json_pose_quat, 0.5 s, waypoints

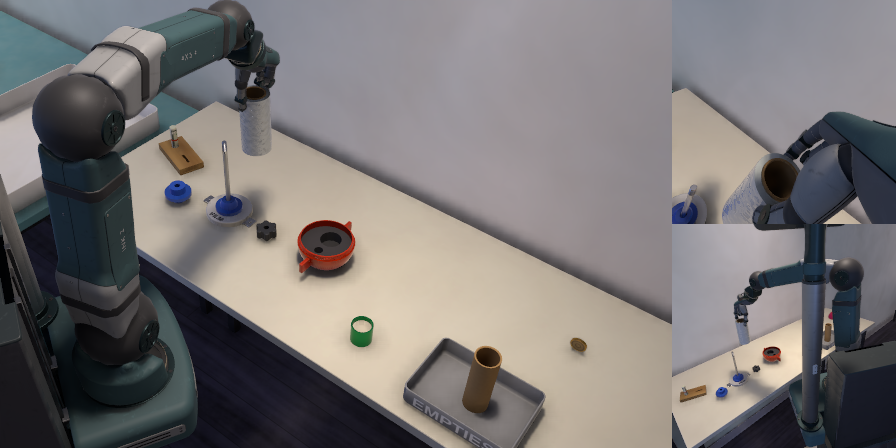R 405 358 323, -8 14 -99, 86 51 0, 34, tips 15 13 124, 15 80 125, 6 45 63. Base. Camera 29 -733 1050, 34 66 -67, 91 -42 4
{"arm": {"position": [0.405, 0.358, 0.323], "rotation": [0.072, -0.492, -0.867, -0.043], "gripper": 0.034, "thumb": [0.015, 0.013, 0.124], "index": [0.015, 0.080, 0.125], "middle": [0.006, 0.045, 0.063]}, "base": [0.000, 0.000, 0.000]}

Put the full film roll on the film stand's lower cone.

{"arm": {"position": [0.363, 0.425, 0.320], "rotation": [0.080, -0.432, -0.897, -0.038], "gripper": 0.019, "thumb": [0.016, 0.032, 0.121], "index": [0.016, 0.062, 0.123], "middle": [0.006, 0.044, 0.064]}}
